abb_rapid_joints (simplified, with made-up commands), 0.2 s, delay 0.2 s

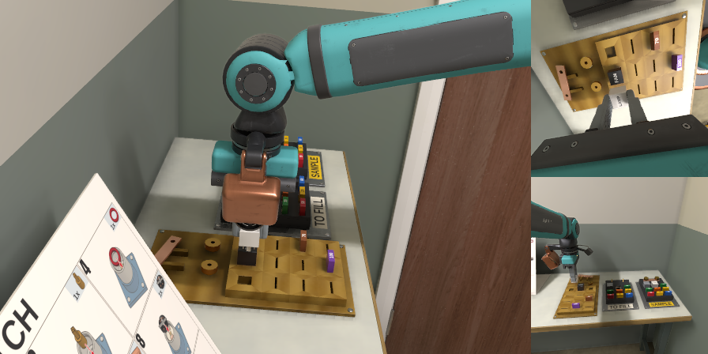R joints 25 -8 115 0 73 -97, 519 -210 94, 0 1 -100, -95 31 0, 27. Camera 710 424 521, -27 -84 -46, -96 27 7
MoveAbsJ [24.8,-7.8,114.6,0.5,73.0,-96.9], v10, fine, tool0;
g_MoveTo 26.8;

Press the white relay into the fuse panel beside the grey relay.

MoveAbsJ [37.7,-5.9,112.5,0.2,73.4,-109.7], v300, fine, tool0;
g_MoveTo 0.0;
